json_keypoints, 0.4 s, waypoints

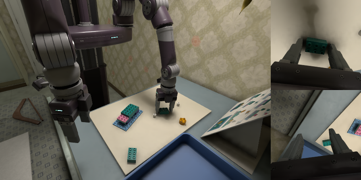R 486 -241 972, 0 0 -100, -74 67 0, 64. L 455 178 812, 1 0 -100, 53 85 0, 65. Base. Camera 793 -272 1269, -68 51 -53, 60 80 1
{"right": {"points": [486.1, -241.0, 1091.7, 517.3, -269.0, 971.7, 455.2, -212.4, 971.7]}, "left": {"points": [453.7, 178.1, 932.0, 476.9, 213.9, 812.1, 432.4, 142.0, 811.9]}, "base": [0.0, 0.0, 0.000]}

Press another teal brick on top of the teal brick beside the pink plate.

{"right": {"points": [486.7, -240.8, 1091.5, 517.2, -269.3, 971.4, 455.6, -212.2, 971.6]}, "left": {"points": [453.8, 178.2, 932.1, 466.5, 196.9, 812.2, 443.1, 159.0, 812.0]}, "base": [-0.2, 0.4, 0.000]}
